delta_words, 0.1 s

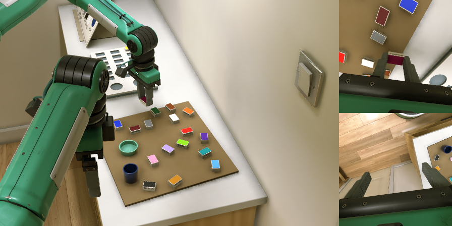R -150 646 651, 0 100 0, -13 0 99, 110. L -84 894 1209, 1 100 0, -59 1 80, 33. Camera 974, -1 62 79, 100 1 0

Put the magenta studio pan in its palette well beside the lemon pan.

R right 0 tipaway 0 L left 23 away 66 ccw 12 close 8
